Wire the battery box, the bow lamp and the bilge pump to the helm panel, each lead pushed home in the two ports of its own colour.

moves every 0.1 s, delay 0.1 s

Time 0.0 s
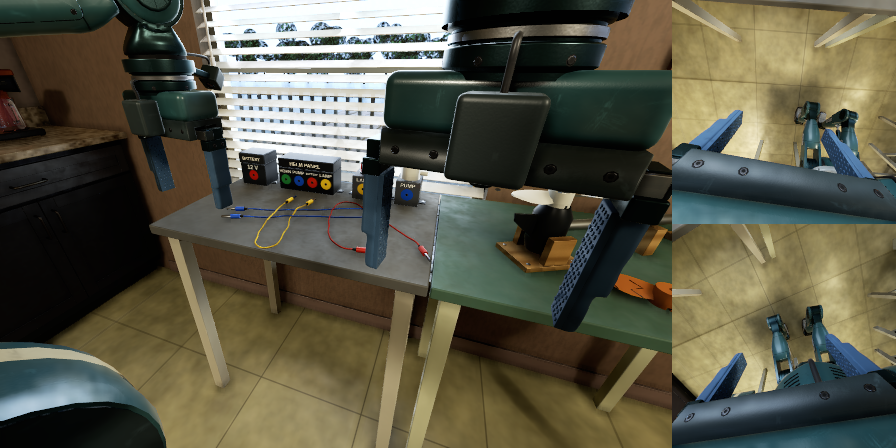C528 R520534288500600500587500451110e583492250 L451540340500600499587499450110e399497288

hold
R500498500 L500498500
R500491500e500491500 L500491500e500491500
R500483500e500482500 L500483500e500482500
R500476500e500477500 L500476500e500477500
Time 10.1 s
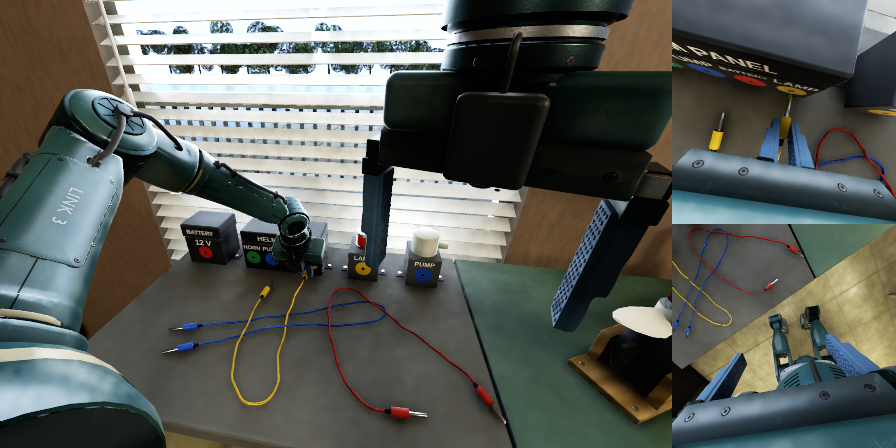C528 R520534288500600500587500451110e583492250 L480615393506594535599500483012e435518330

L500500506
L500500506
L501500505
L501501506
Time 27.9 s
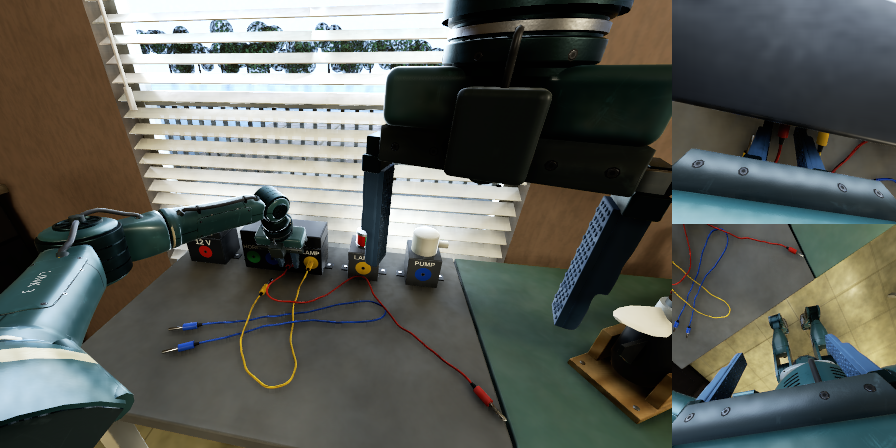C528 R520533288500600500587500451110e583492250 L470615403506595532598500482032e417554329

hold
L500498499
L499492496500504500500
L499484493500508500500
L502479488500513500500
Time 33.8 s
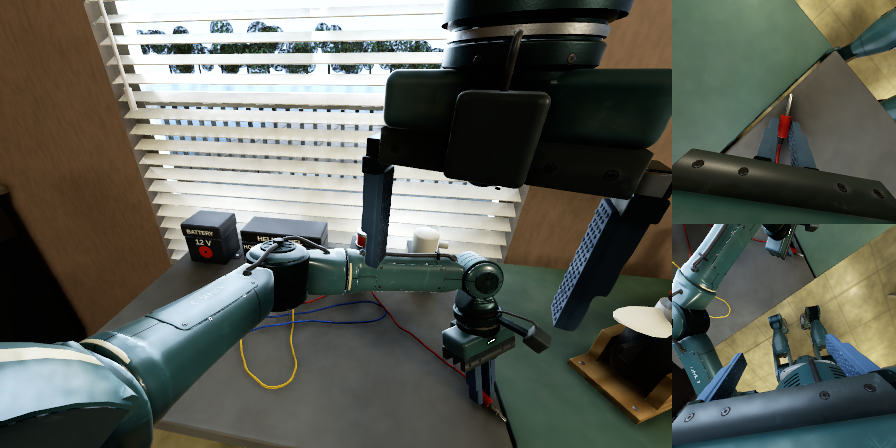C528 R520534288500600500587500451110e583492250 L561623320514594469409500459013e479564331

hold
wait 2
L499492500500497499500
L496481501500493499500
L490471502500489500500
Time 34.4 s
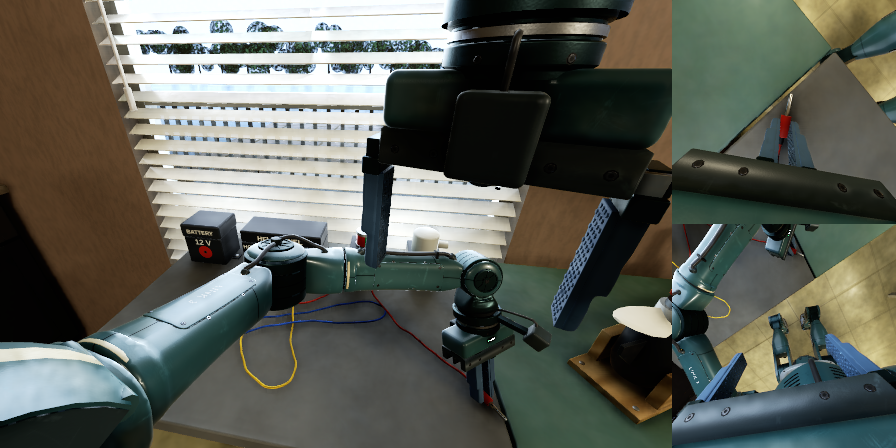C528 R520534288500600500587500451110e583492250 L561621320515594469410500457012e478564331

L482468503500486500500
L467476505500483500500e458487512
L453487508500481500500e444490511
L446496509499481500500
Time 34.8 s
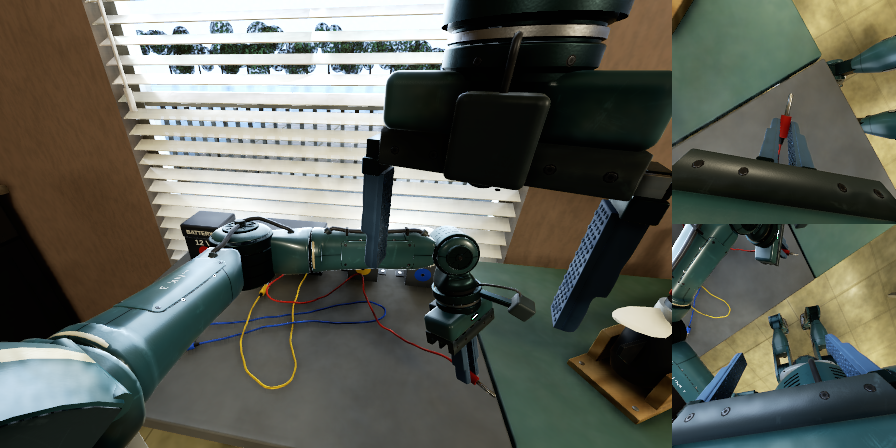C528 R520534288500600500587500451110e583492250 L548610322523594475424501435012e460558336

L445499509499482500500
L444499510499481501500
L443499510500481501500
L443499510500481501500
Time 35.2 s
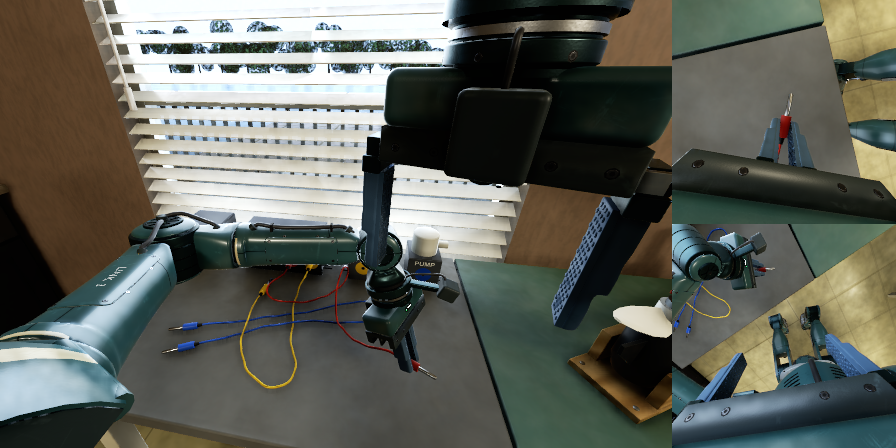C528 R520534288500600500587500451110e583492250 L524609327529594482445501417013e433557334

L444499509499481500500e440490479
L443499509499481500500
L443498510500481500500
L443499510500481501500
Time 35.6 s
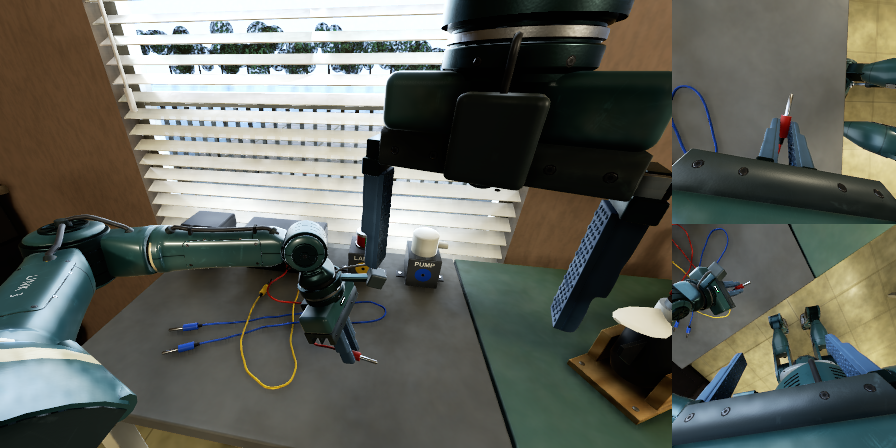C528 R520534288500600500587500451110e583492250 L501609331533594490470500405013e408553324

L443499510500481501500
L443499509500481500500
L443498510500481500500
L443498510500481500500
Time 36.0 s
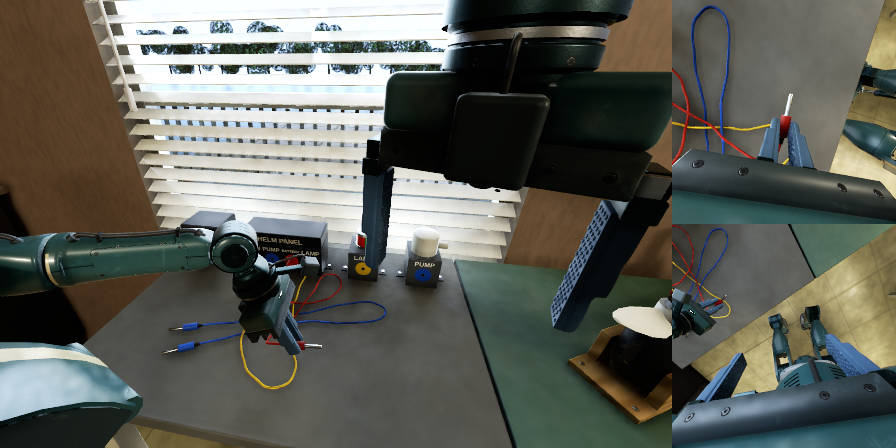C528 R520534288500600500587500451110e583492250 L477608335534594499498500400013e389547305

L443499510500481500500
L443499510500481501500e478487455
L444499512499480501500
L447499515500480500500
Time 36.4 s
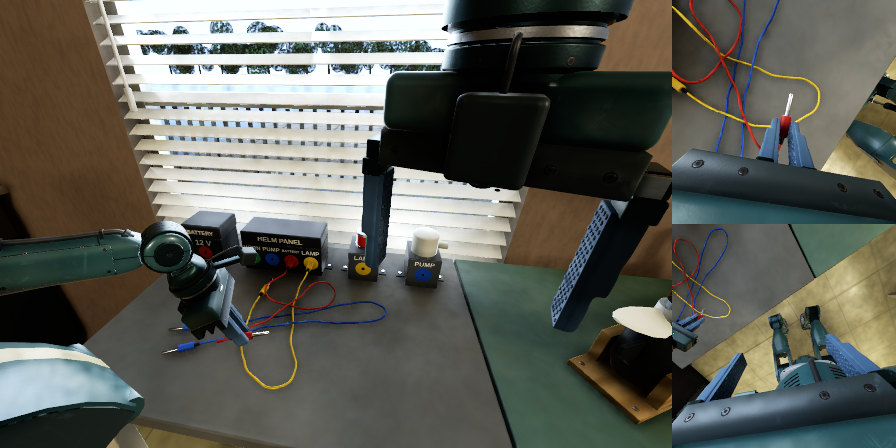C528 R520534288500600500587500451110e583492250 L453607340533594509526500403013e379541286

L449501518500480500500
L452501522500481500500
L455502526500481500500
L459503530500480501500e500503500
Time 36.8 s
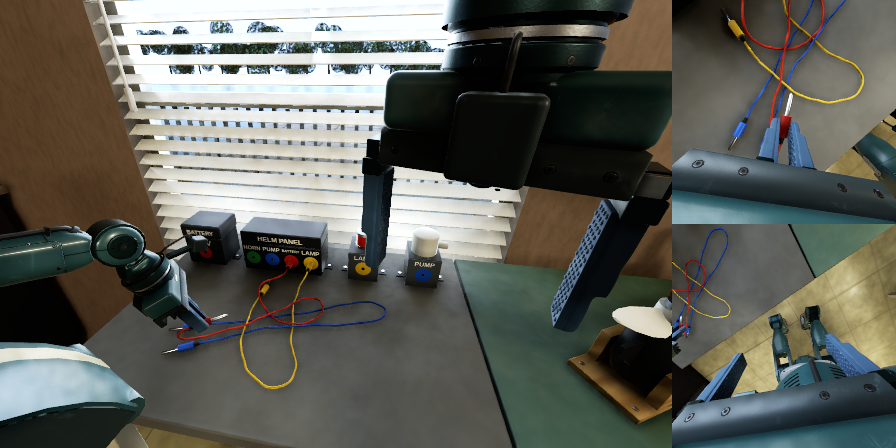C528 R520534288500600500587500451110e583492250 L433608349529594518552500415013e377538277

L463503535500480501500
L468504541500480500500
L472505544500480500500
L476506549500480500500
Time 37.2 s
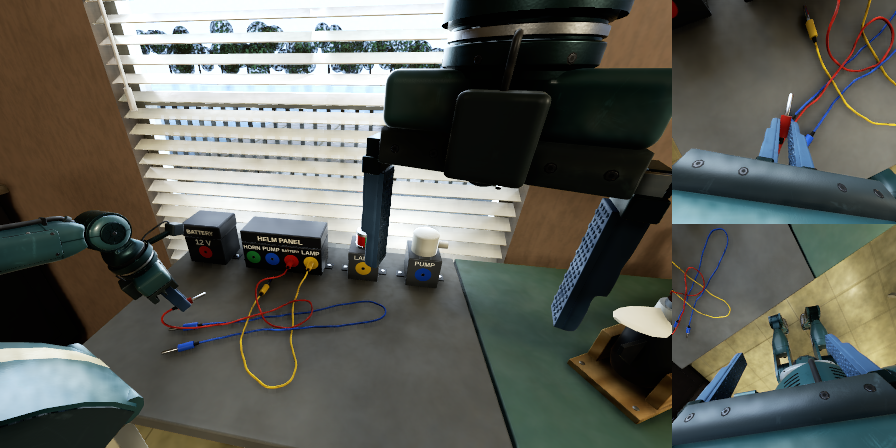C528 R520534288500600500587500451110e583492250 L419609365523594524574499433013e378540283

L479506553500480500500
L480507555500480501500
L481507555501480501500
L485507552501480501500
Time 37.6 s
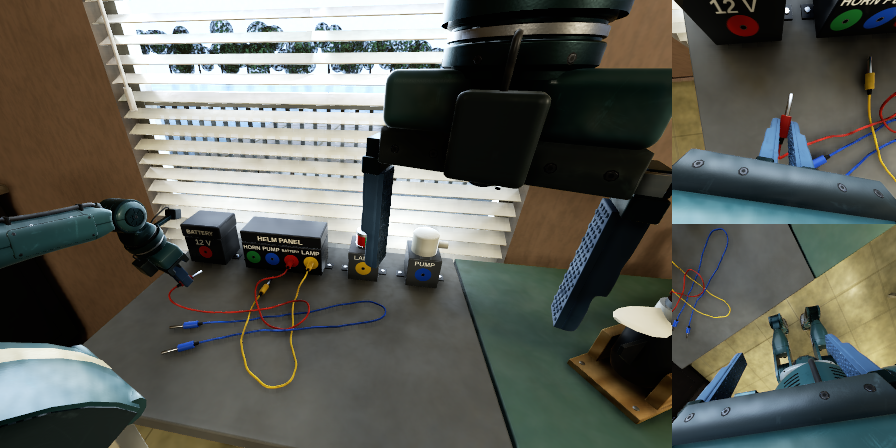C528 R520534288500600500587500451110e583492250 L410612388515594529590499457013e385545299

L488507547501481500500
L493506536500484500500
L496504525500487500500
L499502513501493501500
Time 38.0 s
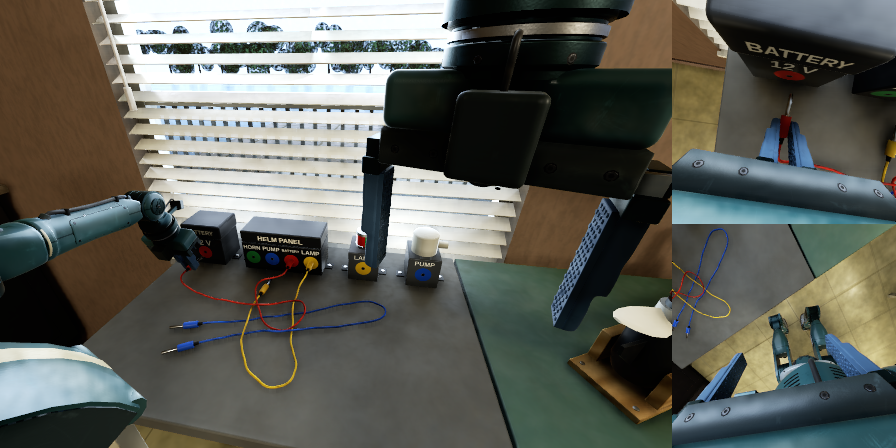C528 R520534288500600500587500451110e583492250 L406615403507595532598499480013e394550312

L500501505
hold
hold
L501500500
L501499502
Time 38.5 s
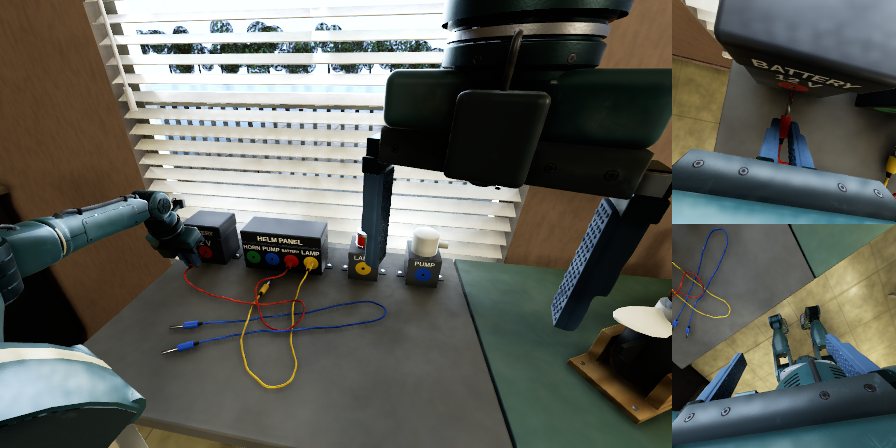C528 R520534288500600500587500451110e583492250 L406615405506594533598500482013e395551312

L501499504
L501500506
L501500506
L502500506
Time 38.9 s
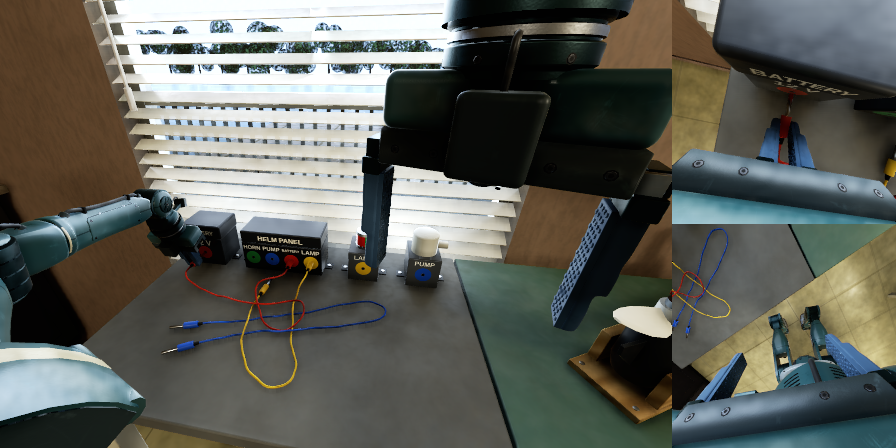C528 R520534288500600500587500451110e583492250 L407615407506594533598500482013e397551314

L501500505
L501500505
L502500505
L502500505
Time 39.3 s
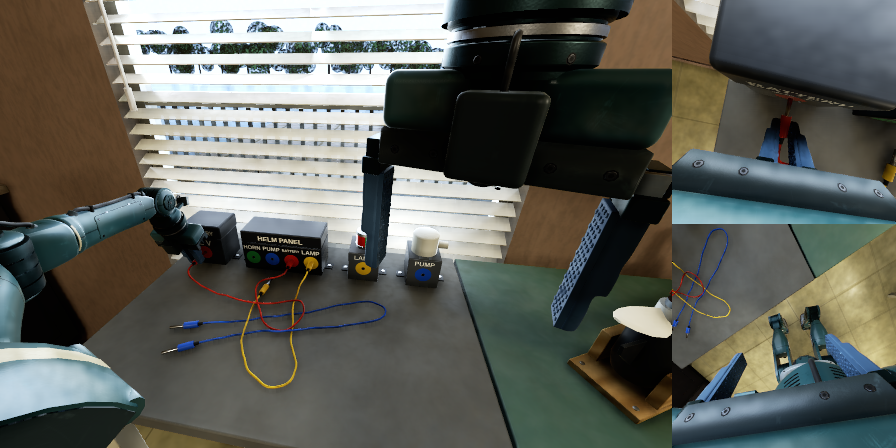C528 R520534288500600500587500451110e583492250 L407615409506594533598500482013e398552316

L502500505
L502500506e506498505
L502500507
L502500508501500499500
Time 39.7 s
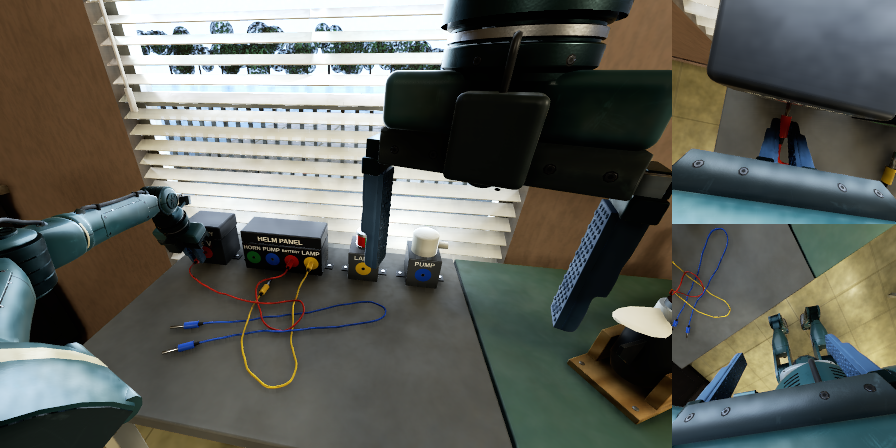C528 R520534288500600500587500451110e583492250 L407615410506595532598500482013e400552318

L503500508
L503499508502500500500
L503499509
L503499510
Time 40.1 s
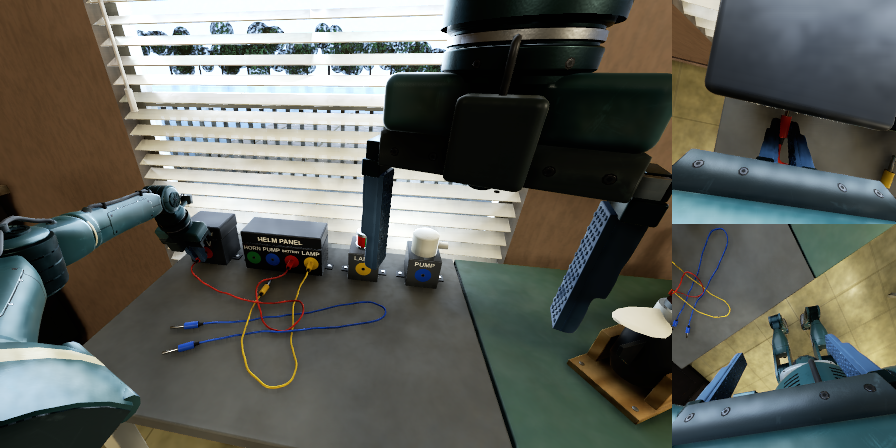C528 R520534288500600500587500451110e583492250 L408615412505595532598500482013e403552320

L504499512503500499500
L504499513
L504499513
L504499513
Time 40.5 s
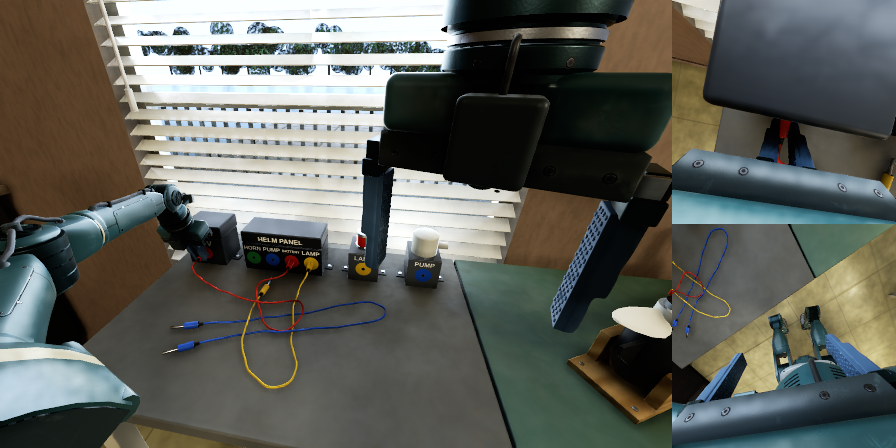C528 R520534288500600500587500451110e583492250 L408615414506595532598500482013e405553322

L505499514504500499500
hold
hold
hold
L502499505502500500500
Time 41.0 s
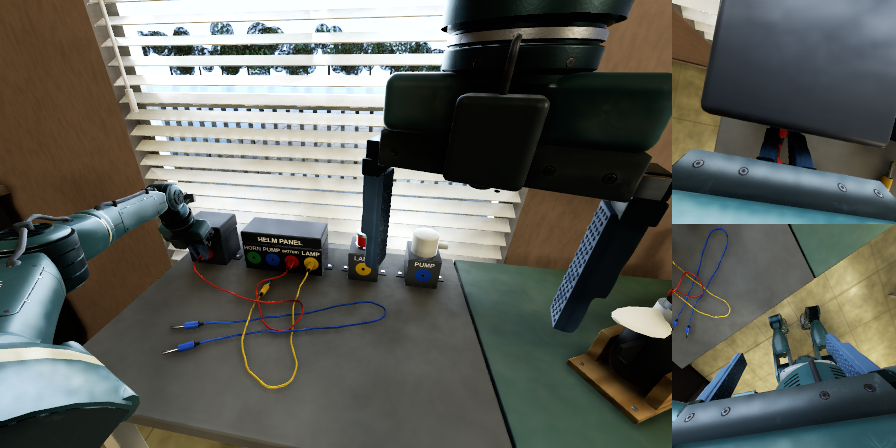C528 R520534288500600500587500451110e583492250 L408615415506595532598500482013e407553323

L501500501500500500500
L500500500
L501500500
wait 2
L501500500500500500519
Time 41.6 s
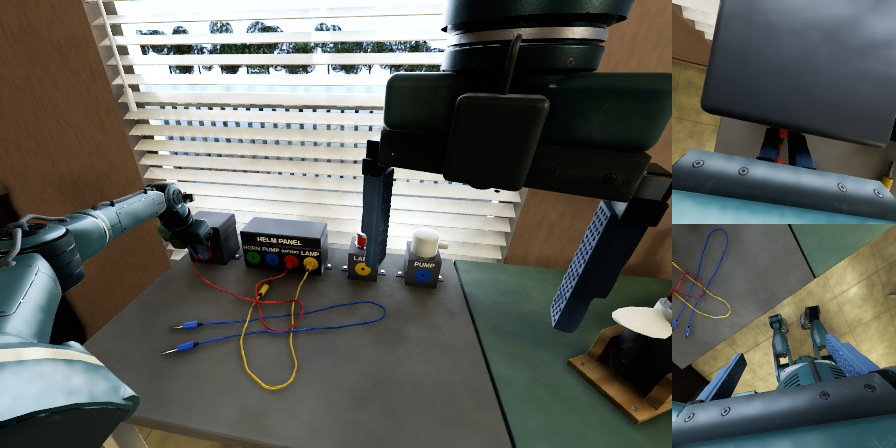C528 R520534288500600500587500451110e583492250 L408615414505595532598500482013e406553322

hold
hold
hold
hold
